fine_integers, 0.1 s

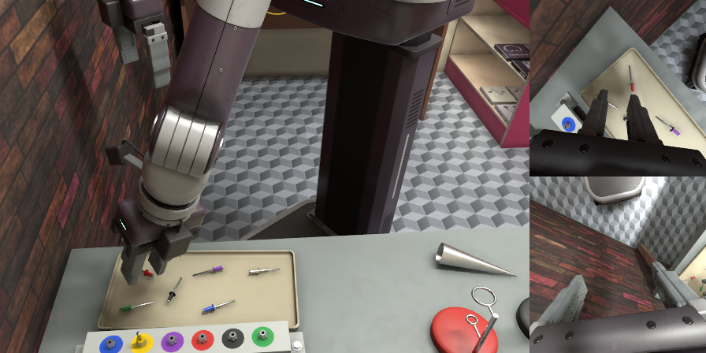R 412 -38 197, 0 0 -100, 0 100 0, 94. L 570 204 54, 26 -24 -94, -96 -1 -26, 30. Camera 698 606 542, -49 -59 -65, -77 64 0
41209,-3795,19657,-11,-31406,20,9400,57008,20390,5449,-21468,22025,-5615,2953

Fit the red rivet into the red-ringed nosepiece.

41244,-3797,19642,-12,-31407,15,9400,56513,19370,4797,-24671,20810,-7388,2953
